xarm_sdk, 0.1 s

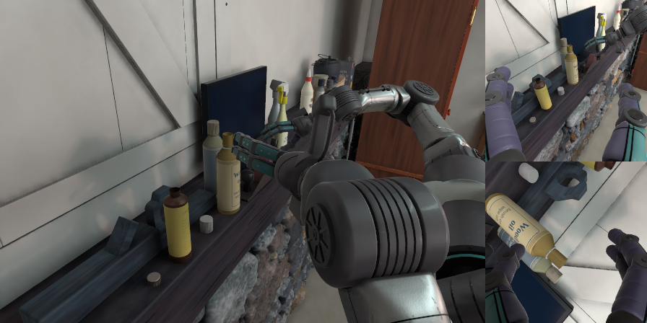R 379 -145 241, 75 39 -53, 15 69 71, 68, tips 0 -41 96, 8 39 97, -8 39 97. L 234 181 371, 62 -77 -12, -78 -60 -20, 83, tips 0 50 96, 8 -49 97, -8 -49 97. Camera 120 489 509, 43 -80 -42, -88 -47 1
right.set_servo_cartesian([379.4, -144.7, 241.2, 126.8, 27.4, 136.0])
right.set_gripper_position(696)
right.move_thumb(0.0, -40.7, 96.3)
right.move_index(7.6, 38.8, 96.7)
right.move_middle(-7.6, 38.8, 96.7)
left.set_servo_cartesian([234.2, 180.9, 371.2, -120.7, -76.4, -111.1])
left.set_gripper_position(850)
left.move_thumb(0.0, 50.0, 96.0)
left.move_index(7.6, -49.4, 96.7)
left.move_middle(-7.6, -49.4, 96.7)

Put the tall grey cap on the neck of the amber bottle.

right.set_servo_cartesian([398.3, -132.1, 213.4, 141.0, 38.5, 155.4])
right.set_gripper_position(625)
right.move_thumb(0.0, -38.3, 96.2)
right.move_index(7.6, 34.5, 96.6)
right.move_middle(-7.6, 34.5, 96.6)
left.set_servo_cartesian([234.2, 180.9, 371.5, -120.6, -76.4, -111.2])
